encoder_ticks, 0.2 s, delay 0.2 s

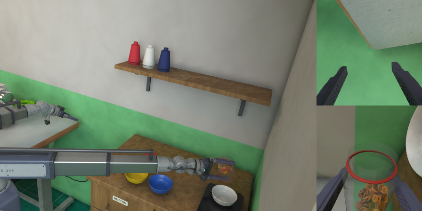R joints 57 190 177 -12 -7 -77, 592 -1016 921, 52 -85 -12, -5 11 -99, 75. L joints -12 46 54 0 -34 0, 733 25 819, 81 -17 -56, 21 98 0, 80. Torso joints 462. Camera -422 -1038 1598, 86 34 -39, 41 -90 11
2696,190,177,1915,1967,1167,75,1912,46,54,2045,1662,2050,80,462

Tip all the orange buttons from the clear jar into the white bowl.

2703,194,181,1887,1962,1370,65,1912,46,54,2045,1662,2050,80,463
